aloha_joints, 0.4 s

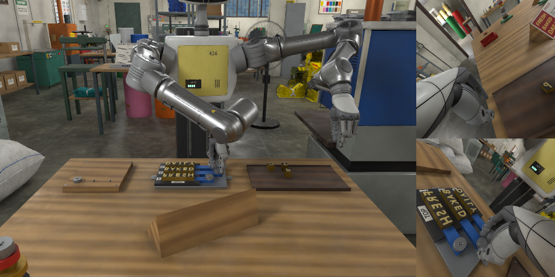R joints 87 20 -97 54 -56 101 32, 563 -9 43, -2 0 -100, -97 -25 2, 27, tips 15 29 134, 26 71 136, 7 73 135, -11 47 61. L joints 81 91 -98 126 51 -43 68, 604 373 131, 0 -1 -100, -100 9 0, 14, tips 15 -29 134, 16 -73 136, 7 -47 80, -11 -43 71. Torso joints 655. Base. Camera 1478 -184 478, -93 14 -34, 15 99 0
[1.413, 1.591, -1.706, 2.197, 0.888, -0.750, 1.192, 0.14, 0.015, -0.029, 0.134, 0.016, -0.073, 0.136, 0.007, -0.047, 0.080, -0.011, -0.043, 0.071, 1.518, 0.351, -1.691, 0.950, -0.981, 1.763, 0.560, 0.26, 0.015, 0.029, 0.134, 0.026, 0.071, 0.136, 0.007, 0.073, 0.135, -0.011, 0.047, 0.061, 0.655, 0.000, 0.000, 0.000]

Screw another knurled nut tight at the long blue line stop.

[1.414, 1.589, -1.706, 2.197, 0.888, -0.751, 1.193, 0.14, 0.015, -0.029, 0.134, 0.016, -0.072, 0.136, 0.007, -0.047, 0.080, -0.011, -0.043, 0.072, 1.617, 0.272, -1.763, 1.023, -1.224, 1.838, 0.064, 0.30, 0.014, 0.027, 0.134, 0.026, 0.074, 0.135, 0.007, 0.073, 0.135, -0.011, 0.044, 0.070, 0.655, 0.000, 0.000, 0.000]
